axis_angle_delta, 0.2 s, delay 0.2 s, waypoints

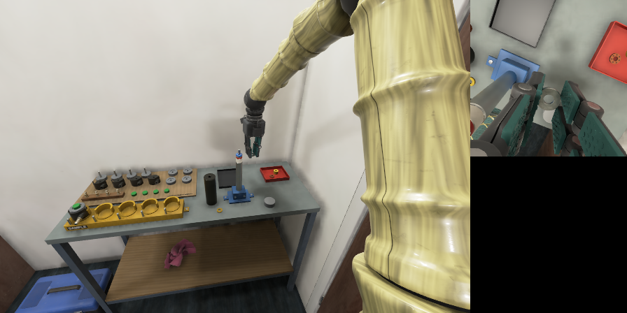R 761 -409 215, 1 0 -100, -15 -99 0, 21. Head -25 31. Camera 132 -38 618, 78 -36 -51, -42 -91 0

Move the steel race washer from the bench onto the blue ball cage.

position: -1.0 4.7 7.6; rotation: 0.30 0.91 0.28 0.1; gripper: 1.3
head: 0.2 0.0
